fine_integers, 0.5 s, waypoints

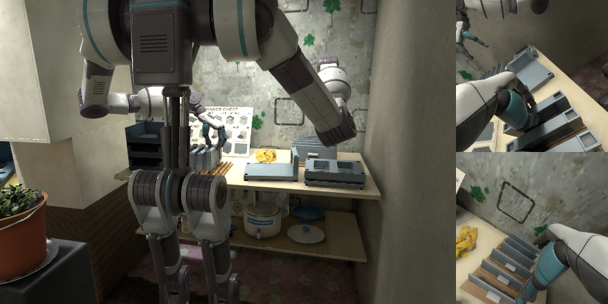R 761 -402 1019, 0 0 -100, 100 0 0, 119, tips 21 -14 152, 30 130 154, 6 130 155. L 555 90 874, -1 -1 -100, -1 100 -1, 15, tips 22 -41 153, 30 -77 154, 6 -77 155. Base. Camera -856 -376 1253, 93 26 -27, 26 -96 -3
76122,-40192,101894,-22209,-22208,2,11900,2128,-1365,15189,2995,12962,15359,574,13027,15450,55520,9011,87418,157,-31320,88,1524,2164,-4119,15303,2961,-7660,15425,622,-7704,15470,0,0,0

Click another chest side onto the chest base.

76075,-40223,101866,-22210,-22207,4,11900,2124,-1353,15192,2996,12954,15362,572,13022,15453,54472,1468,90418,19,-31386,79,89,2429,-6451,14533,2971,-6274,14956,666,-6897,15189,-32,-37,-3
